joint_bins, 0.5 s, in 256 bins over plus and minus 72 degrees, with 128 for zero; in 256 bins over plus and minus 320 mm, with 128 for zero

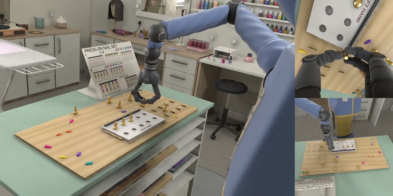R joints 121 53 -126 116 -71 9 134, 688 -348 874, 6 1 -100, 96 29 6, 0, tips 0 -12 159, 15 11 160, -15 10 160. Torso joints 571. Base. Camera 88 861 1443, 40 -83 -37, -88 -47 9

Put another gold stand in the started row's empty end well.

124 126 129 134 131 123 136 0 128 128 128 128 128 128 128 128 128 128 128 128 128
